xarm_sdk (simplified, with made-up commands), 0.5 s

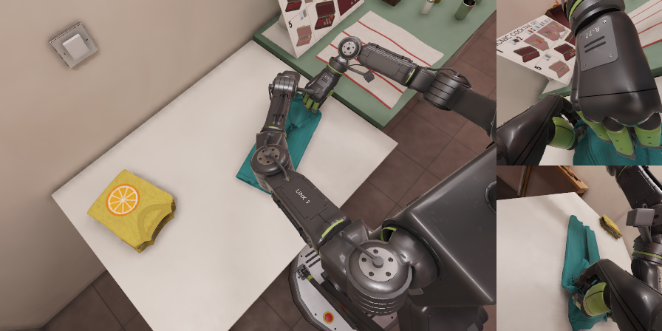R 531 -116 30, 3 6 -100, -16 99 6, 3, tips 16 42 121, 21 59 125, 4 60 125, -12 56 122, -27 58 109. L 627 -81 28, 7 -8 -99, -69 72 -10, 0, tips 16 -43 122, 21 -58 125, 4 -58 125, -12 -54 121, -28 -56 109. Base. Camera 108 400 942, 37 -20 -91, -55 -84 -4
right.set_servo_cartesian([530.9, -116.2, 29.7, 176.8, 2.2, -171.1])
right.set_gripper_position(22)
right.move_thumb(15.7, 41.8, 121.5)
right.move_index(21.1, 59.1, 124.7)
right.move_middle(3.8, 59.6, 124.7)
right.move_ring(-12.3, 56.5, 122.0)
right.move_little(-27.4, 57.8, 109.4)
left.set_servo_cartesian([627.1, -80.6, 28.1, -174.0, -0.5, -136.2])
left.set_gripper_position(0)
left.move_thumb(16.4, -43.3, 121.8)
left.move_index(21.4, -58.4, 124.9)
left.move_middle(4.1, -58.0, 124.8)
left.move_ring(-12.3, -53.8, 121.4)
left.move_little(-27.7, -55.7, 109.4)
base.move(0.0, 0.0, 0.0)

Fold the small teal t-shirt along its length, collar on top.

right.set_servo_cartesian([530.9, -116.6, 36.8, 177.1, 2.2, -170.9])
right.set_gripper_position(0)
right.move_thumb(17.1, 53.4, 117.6)
right.move_index(20.0, 49.2, 121.8)
right.move_middle(4.1, 55.1, 123.1)
right.move_ring(-12.3, 54.5, 122.0)
right.move_little(-27.5, 56.8, 109.4)
left.set_servo_cartesian([626.6, -80.3, 31.2, -173.8, -0.4, -136.7])
left.move_thumb(16.2, -52.2, 118.7)
left.move_index(20.8, -50.6, 122.0)
left.move_middle(4.2, -54.6, 123.4)
left.move_ring(-12.3, -54.6, 121.4)
left.move_little(-27.6, -55.6, 109.4)
